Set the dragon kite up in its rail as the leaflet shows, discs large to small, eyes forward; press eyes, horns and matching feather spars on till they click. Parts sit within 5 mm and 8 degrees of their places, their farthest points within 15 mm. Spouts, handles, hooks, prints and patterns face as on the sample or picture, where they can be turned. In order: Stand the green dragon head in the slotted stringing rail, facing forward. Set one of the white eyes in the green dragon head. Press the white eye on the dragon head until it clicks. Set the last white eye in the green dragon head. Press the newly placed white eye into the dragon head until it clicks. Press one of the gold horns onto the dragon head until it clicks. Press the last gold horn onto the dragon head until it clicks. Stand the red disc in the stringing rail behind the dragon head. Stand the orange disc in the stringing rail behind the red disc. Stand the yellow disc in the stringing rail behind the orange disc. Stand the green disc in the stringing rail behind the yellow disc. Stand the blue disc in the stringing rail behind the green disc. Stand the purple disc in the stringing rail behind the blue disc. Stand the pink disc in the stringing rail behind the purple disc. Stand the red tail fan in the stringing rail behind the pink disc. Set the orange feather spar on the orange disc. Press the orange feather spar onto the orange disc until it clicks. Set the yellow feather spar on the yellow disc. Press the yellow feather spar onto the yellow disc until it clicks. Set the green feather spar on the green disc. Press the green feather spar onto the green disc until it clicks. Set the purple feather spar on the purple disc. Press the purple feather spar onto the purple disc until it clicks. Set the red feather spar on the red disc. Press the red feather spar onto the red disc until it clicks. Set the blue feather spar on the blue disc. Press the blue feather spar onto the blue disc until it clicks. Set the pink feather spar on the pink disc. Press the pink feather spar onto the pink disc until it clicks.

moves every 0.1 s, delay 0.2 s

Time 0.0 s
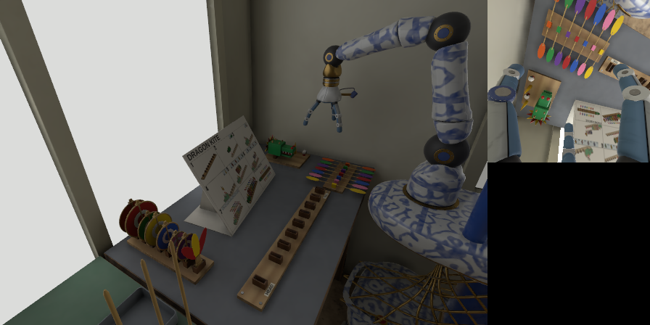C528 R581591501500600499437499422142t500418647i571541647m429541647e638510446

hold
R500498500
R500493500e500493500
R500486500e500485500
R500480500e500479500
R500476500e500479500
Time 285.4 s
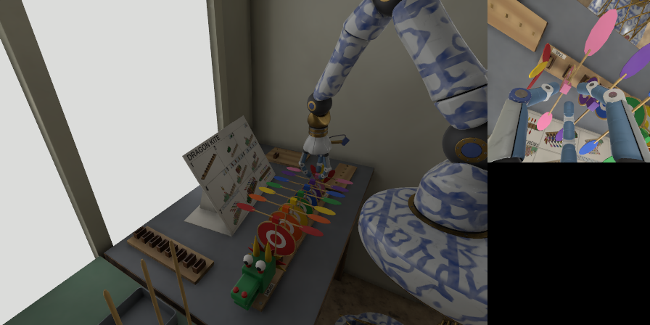C528 R561618447506600503448506415031t500475647i519512646m480512647e580488405

R501497502499500502500t500505500i496498500m505497500
R499500500t500505500i496498500m505497500
Rt500505500i496497500m505497500
Rt500505500i496497500m505497500
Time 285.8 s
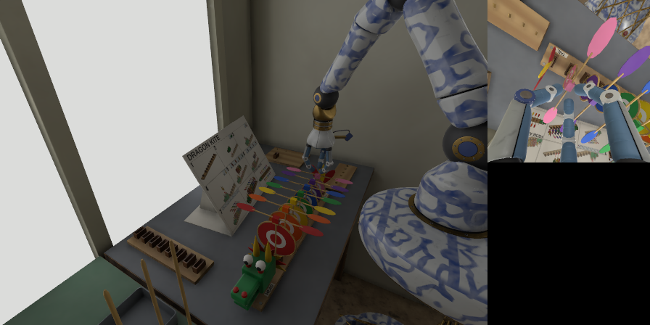C528 R562614449500600500447500415019t500481647i515509646m486508647e586486406

Rt500505500i496497500m505497500
Rt500505500i496498500m505497500
Rt500505500i496498500m505497500
R501503499t500505500i496498500
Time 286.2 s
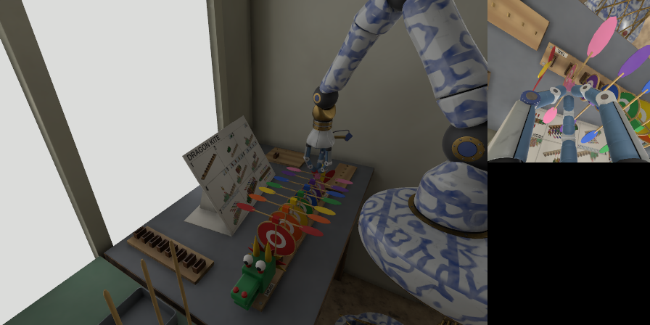C528 R562614449500600500447500415007t500488647i511506647m491505647e586486406

R501507498t500505500i496497500
R501509498t500502499i498499499m503498498
R500509498t500505497i494497497m507496496
R500509499t500506497i494497497
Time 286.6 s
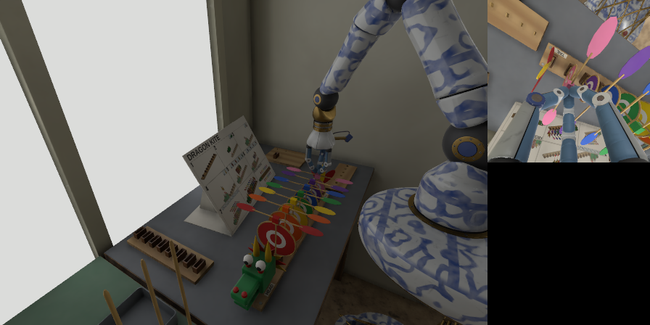C528 R562616448500600500447500415000t500492648i508505647m494504648e586487407

R500511499
R501515499t500512494i487494493m515492492
R501518499t500529480i468483472m534481470
R501519499t500541463i457476446m545475443
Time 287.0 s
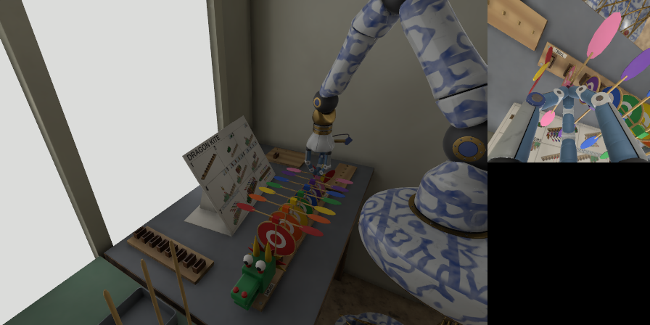C528 R562618448500600501447500415000t500492647i507503646m495502646e585487408

R499501501500500500500t500544457i456476438m546474434
Rt500542459i456476439m545474436
R500500501i456477440m544475437
hold
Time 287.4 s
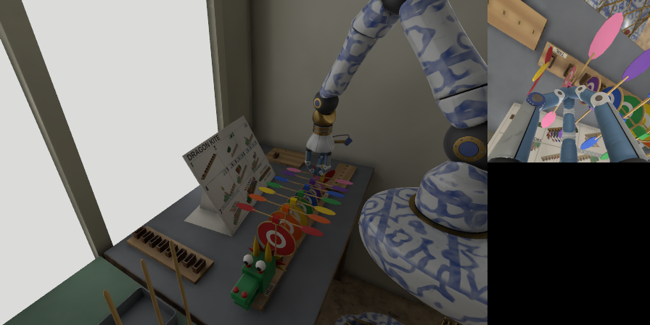C528 R562618448500600501447501415000t500494646i506501645m497502645e585488408

Rt500541460
Rt500540462i457477443m543475440
R501498499499500499500t500525478i469483467m531481465
R502494499498500499500t500498496i497499494m501498494
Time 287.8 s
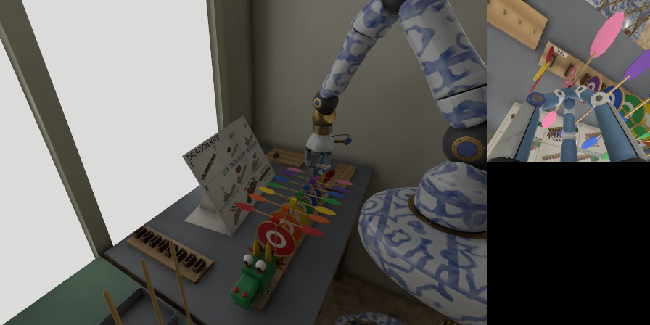C528 R562618448499600501447501415000t500494646i506502645m497503645e585488408

R501489500t500480500i517510501m481509501
R501484500t500493502i507505503m491505503
R500479500t500492503i510507504m489506504
R500473500t500494501i508505502m491505502
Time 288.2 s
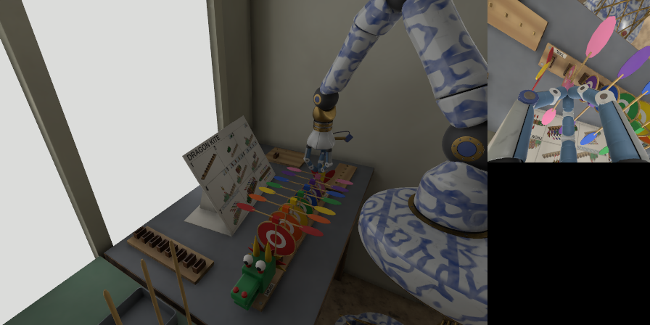C528 R562614448500600500447500415011t500484644i512505643m489505644e586486407

R500467500t500487500i512507500m488507500
R500465500t500484500i514509500m486509500
R500471500t500485500i513508500m487508500
R500481500t500491500
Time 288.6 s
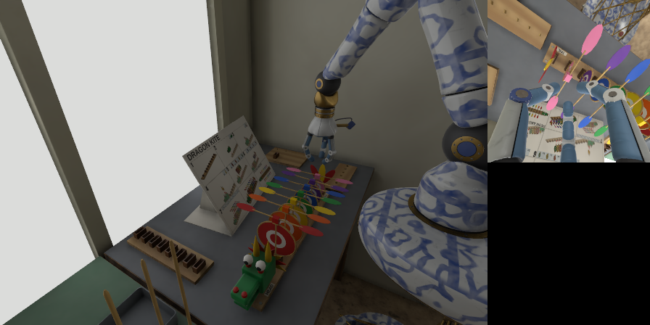C528 R562602448500600500447500415036t500473647i523512646m477512647e590481400

R500491500
hold
Ri500501500m500501500
hold
